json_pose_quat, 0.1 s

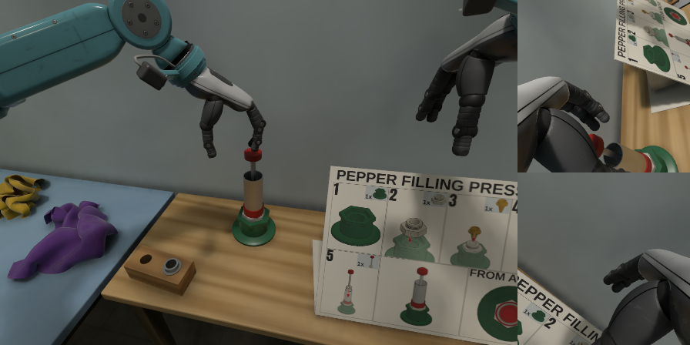R 543 -162 372, 0 0 -100, 100 0 0, 96, tips 15 -12 123, 21 106 124, 4 106 125. L 543 150 305, 2 1 -100, -56 83 0, 64, tips 15 -7 125, 21 -86 126, 4 -87 125. Base. Camera 188 20 500, 81 19 -56, 23 -97 0
{"right": {"position": [0.543, -0.162, 0.372], "rotation": [0.001, -0.707, -0.707, 0.000], "gripper": 0.096, "thumb": [0.015, -0.012, 0.123], "index": [0.021, 0.106, 0.124], "middle": [0.004, 0.106, 0.125]}, "left": {"position": [0.543, 0.150, 0.305], "rotation": [0.012, -0.294, 0.956, 0.004], "gripper": 0.064, "thumb": [0.015, -0.007, 0.125], "index": [0.021, -0.086, 0.126], "middle": [0.004, -0.087, 0.125]}, "base": [0.000, 0.000, 0.000]}

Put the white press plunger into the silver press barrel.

{"left": {"position": [0.495, 0.159, 0.317], "rotation": [0.005, -0.372, 0.928, 0.003], "thumb": [0.015, -0.008, 0.125], "middle": [0.004, -0.086, 0.125]}}
